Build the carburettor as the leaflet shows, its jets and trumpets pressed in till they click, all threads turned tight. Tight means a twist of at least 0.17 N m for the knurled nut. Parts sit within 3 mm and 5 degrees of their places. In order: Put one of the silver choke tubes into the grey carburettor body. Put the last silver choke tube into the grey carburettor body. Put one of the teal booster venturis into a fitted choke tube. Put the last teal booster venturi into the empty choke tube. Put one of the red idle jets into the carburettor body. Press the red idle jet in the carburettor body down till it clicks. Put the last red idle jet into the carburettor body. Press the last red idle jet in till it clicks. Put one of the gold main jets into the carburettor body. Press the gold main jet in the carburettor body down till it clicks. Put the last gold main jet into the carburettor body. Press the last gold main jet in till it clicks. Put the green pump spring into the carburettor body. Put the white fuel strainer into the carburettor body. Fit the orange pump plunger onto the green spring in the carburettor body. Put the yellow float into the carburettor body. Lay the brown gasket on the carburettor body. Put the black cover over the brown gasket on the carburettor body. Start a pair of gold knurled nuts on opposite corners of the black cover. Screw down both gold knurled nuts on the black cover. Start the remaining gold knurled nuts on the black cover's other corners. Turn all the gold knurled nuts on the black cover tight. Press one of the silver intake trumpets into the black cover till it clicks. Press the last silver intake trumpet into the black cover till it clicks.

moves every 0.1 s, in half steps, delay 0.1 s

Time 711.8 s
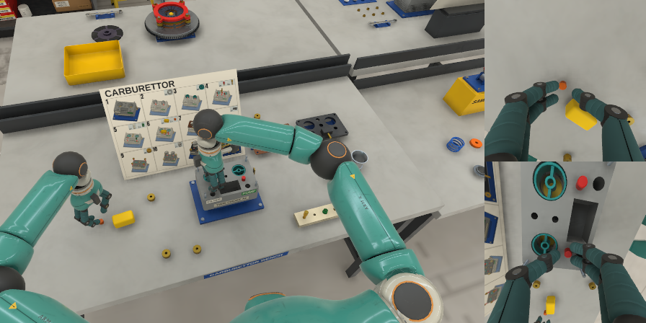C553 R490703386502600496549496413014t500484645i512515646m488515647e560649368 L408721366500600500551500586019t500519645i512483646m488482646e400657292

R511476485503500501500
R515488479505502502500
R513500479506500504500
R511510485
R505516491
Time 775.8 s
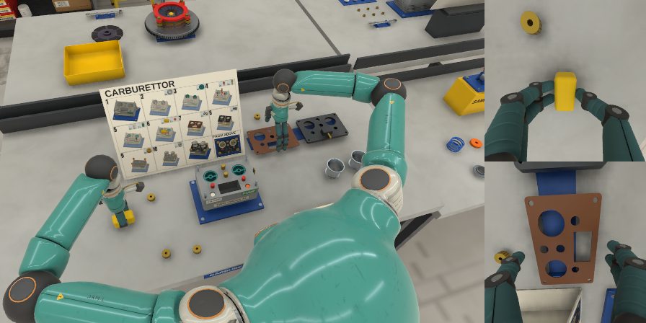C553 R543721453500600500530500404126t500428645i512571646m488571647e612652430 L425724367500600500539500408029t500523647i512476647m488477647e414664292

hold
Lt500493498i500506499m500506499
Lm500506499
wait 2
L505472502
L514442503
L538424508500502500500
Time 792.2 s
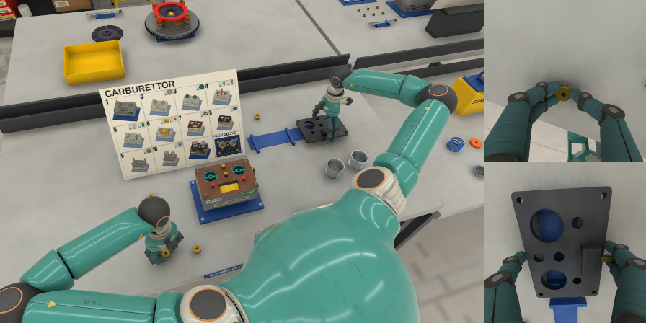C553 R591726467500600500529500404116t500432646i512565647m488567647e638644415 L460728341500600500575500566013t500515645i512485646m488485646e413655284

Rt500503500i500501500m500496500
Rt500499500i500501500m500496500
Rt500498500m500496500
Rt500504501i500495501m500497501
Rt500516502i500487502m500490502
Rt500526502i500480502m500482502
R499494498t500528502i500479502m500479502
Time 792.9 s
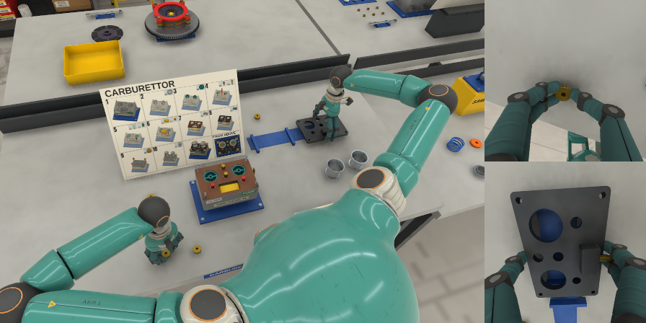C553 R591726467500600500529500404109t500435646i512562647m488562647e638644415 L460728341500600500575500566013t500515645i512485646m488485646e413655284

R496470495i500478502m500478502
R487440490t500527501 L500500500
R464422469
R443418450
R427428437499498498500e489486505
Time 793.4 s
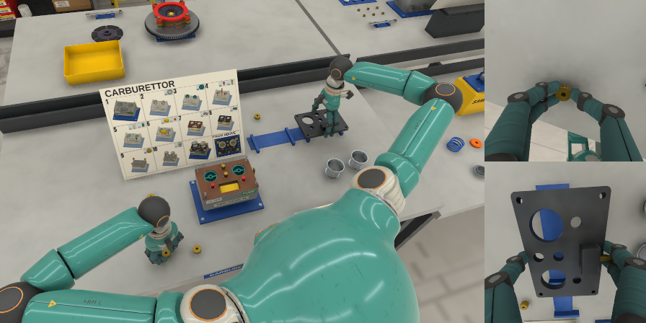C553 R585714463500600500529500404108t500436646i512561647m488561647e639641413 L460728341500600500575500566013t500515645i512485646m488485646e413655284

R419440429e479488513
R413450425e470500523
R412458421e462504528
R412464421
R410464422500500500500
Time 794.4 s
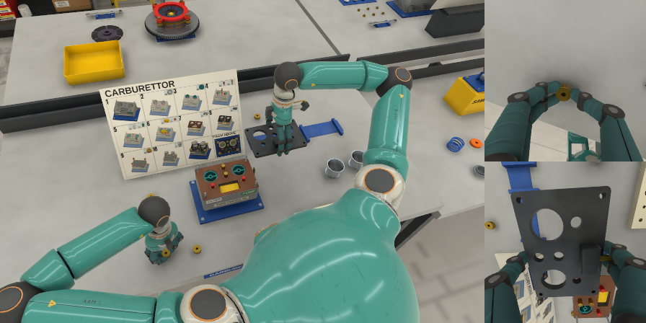C553 R532692419500600500530500405108t500436646i512561647m488561647e605641430 L460728341500600500575500566013t500515645i512485646m488485646e413655284

R407488419e384494513
R407494419e380496503
R407500421
R419508429
R434516443
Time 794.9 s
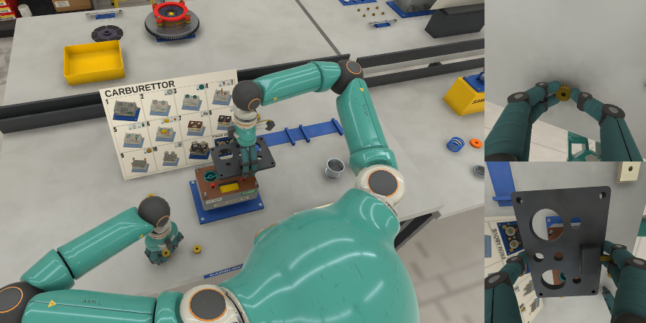C553 R509692399501600500530499405108t500436646i512561647m488561647e578640431 L460728341500600500575500566013t500515645i512485646m488485646e413655284

R457524464
R476524479
R491514493
hold
hold
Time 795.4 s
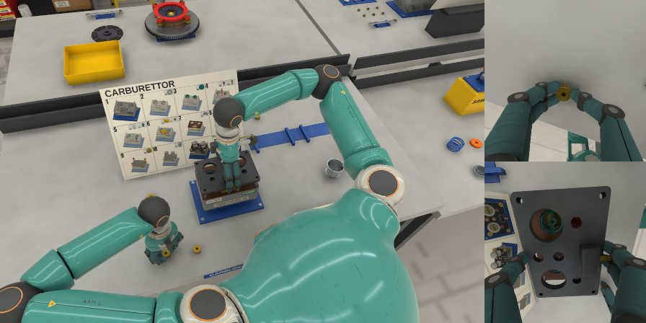C553 R500697392500600500530500405108t500436646i512561647m488561647e564643429 L460728341500600500575500566013t500515645i512485646m488485646e413655284

hold
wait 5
R502498499
R501500497499502503500
R501502497
R500502500 Lt500488495i500512495m500511495
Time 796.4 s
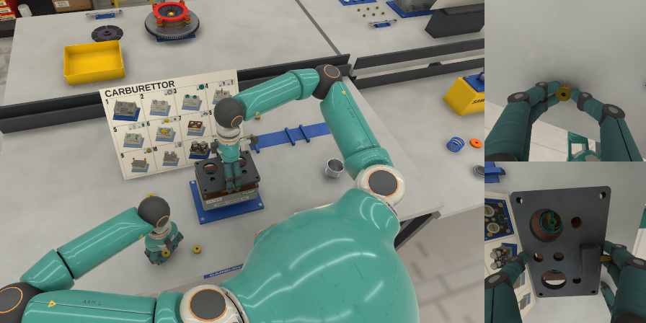C553 R500697392500600499529499404108t500436646i512561647m488561647e564643429 L460728341500600500575500566013t500515645i512485646m488485646e413655284

R501504502500502500500
R500506500
R500508500
R500508500
R500508500
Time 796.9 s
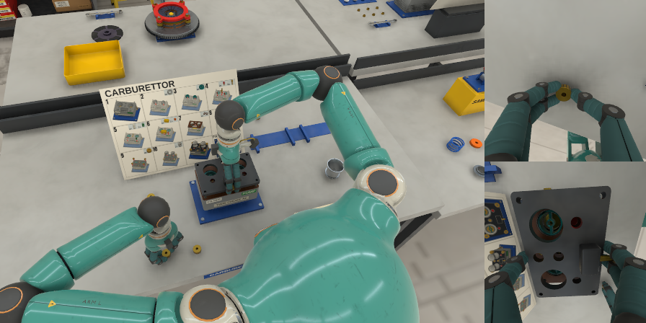C553 R500700392499600499528499404108t500436646i512561647m488561647e565644429 L460728341500600500575500566013t500515645i512486646m488485645e413655284

R500506500
R499506498
R499508498
R500508500
R502508499 Lt500487495m500509497
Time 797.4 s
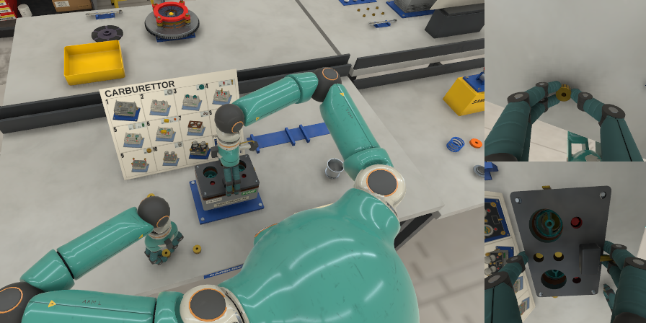C553 R500703392499600499528500404108t500436646i512561647m488561647e564646430 L460728341500600500575500566013t500515645i512486646m488485645e413655284

R502508499
R500508500
R499504498
Rt500527500i500479500m500480500 Lt500487495i500510497
hold
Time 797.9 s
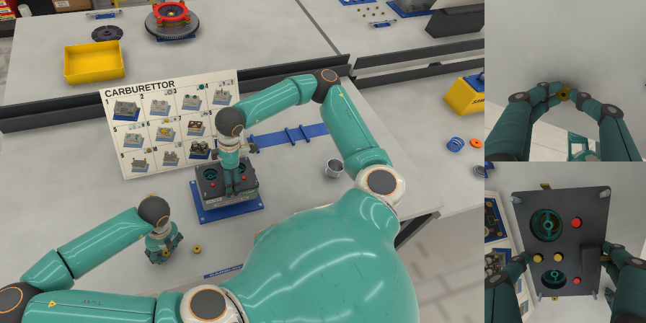C553 R500705392499600499528499404103t500439646i512559647m488559648e564647430 L460728341500600500575500566008t500513644i512488645m488487645e413655284

Li500509497m500508497
Lt500490496i500509497m500509497
R500498500t500528500i500478501m500479501
R500498500i500478500
hold
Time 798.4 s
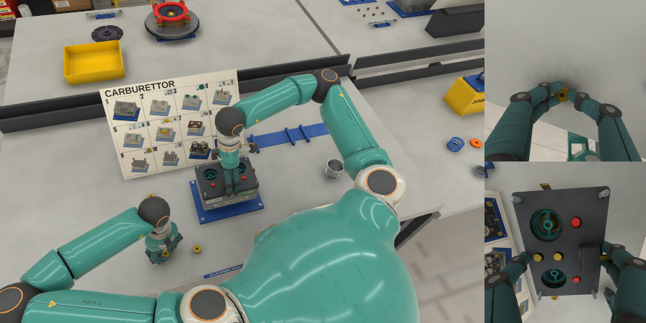C553 R500704392499600499529499404101t500440646i512558647m488558647e564647430 L460728341500600500575500566005t500510644i512490646m488487646e413655284

Rm500478500 Lt500489495i500510496
Rt500529499 Lm500510496
R500506500t500520501i500485501m500485501 Lt500491496i500508497m500509497
R500508500t500506501i500496501m500496501 Lt500493498i500506498m500507498
Rt500497500i500503500m500503500
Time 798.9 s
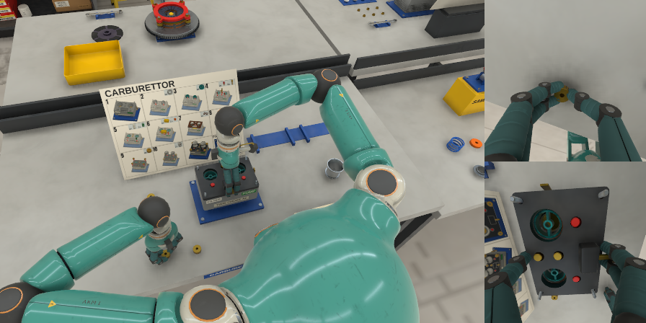C553 R500704392499600499528499404101t500439646i512558646m488558647e564647430 L460728341500600500575500566005t500510644i512490646m488487646e413655284

R502506499t500496500i500505500m500504500 Lt500493497
Rt500490500i500511500m500511500 Lt500494497m500507498
Ri500510500 Lt500495498i500505498m500506498
Rt500495500i500506500 Lt500493498i500506498m500507498
Lt500491496i500507497m500508497
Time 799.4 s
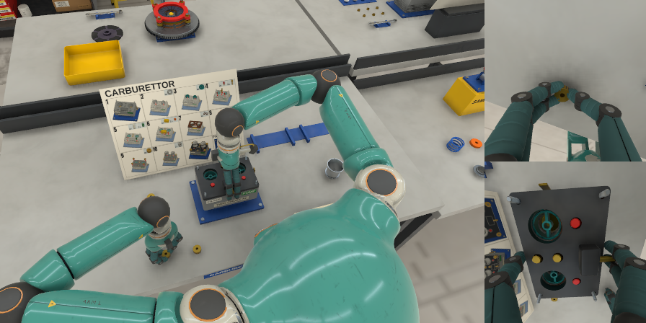C553 R500705392499600499528499404122t500429645i512569647m488569647e564648430 L460728341500600500575500566006t500511644i512490646m488487646e413655284

Rt500501500
hold
hold
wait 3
R500496500
R500478500
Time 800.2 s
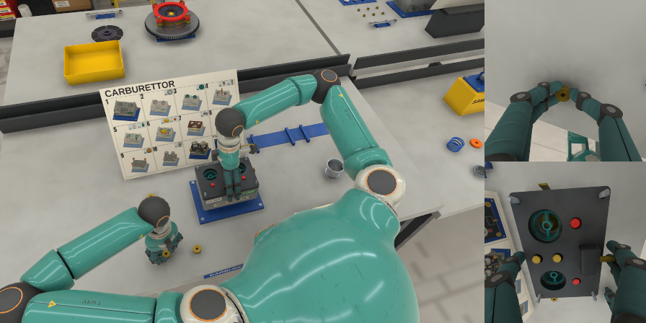C553 R500705392499600499528499404124t500429645i512570647m488570647e564647430 L460728341500600500575500566011t500514645i512488647m488485647e413655284

R501456502t500505500i500495500m500495500
R507442508500496500500t500512500i500488500m500488500
R518440518500490500500t500511500i500488500m500488500
R533448538500480500500t500508500i500489500m500489500
R547464557500470500500t500505500i500489500m500489500
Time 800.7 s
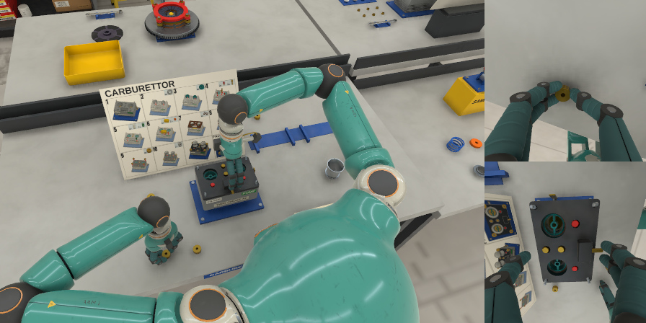C553 R502693393499600499532499405103t500439646i512560647m488560647e567642430 L460728341500600500575500566011t500514645i512487647m488484647e413655284

R555478566500458500500t500505500i500488500m500489500
R552486569502450499500t500506500i500489500m500489500
R548492571502442499500t500507500i500488500m500489500
R543496573500438500500t500508500i500488500m500488500
R539500575500436500500t500509500i500488500m500488500e556502499
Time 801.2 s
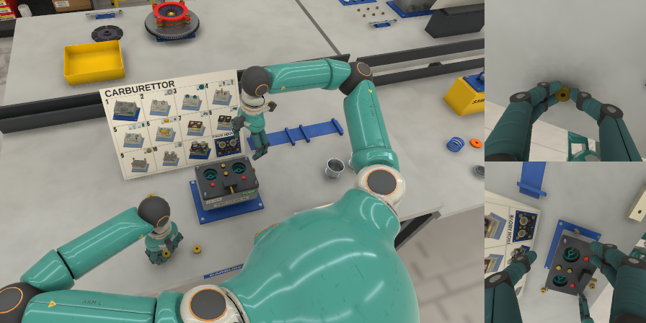C553 R516687411499600499568500426079t500448646i512543647m488544647e587642432 L460728341500600500575500566011t500514645i512487647m488484647e413655284

R534504573502436499500t500509500i500488500m500488500e549502497
R529504570502434499500t500509500i500488500m500488500
R525508572502434499500t500510500i500495500m500493500 Lt500486495
R522514575500434500500t500512500i500494500m500494500
R519514579500436500500t500512500m500496500 Lt500486494m500511496
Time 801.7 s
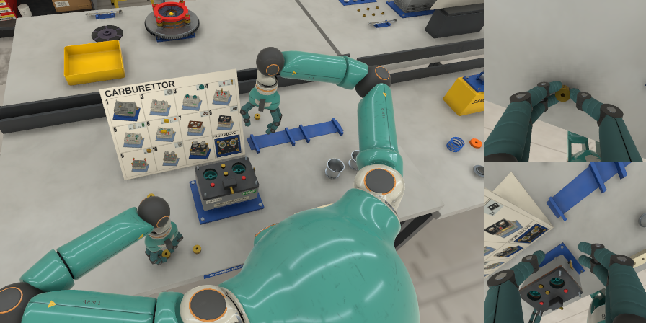C553 R526688431499600499598500479048t500461646i512527647m488527647e599644432 L460728341500600500575500566011t500514646i512487647m488484647e413655284

R515518580502438499500t500502500i500498500m500498500 Lt500484493i500511496m500513496
R510524582503438501500t500507498i500493498m500493498 Lm500514495
R505528582501444502500t500505500i500499500m500499500
R503532581500452500500t500509498i500494499m500494499
R500538580502460499500t500516495i500489497m500489497
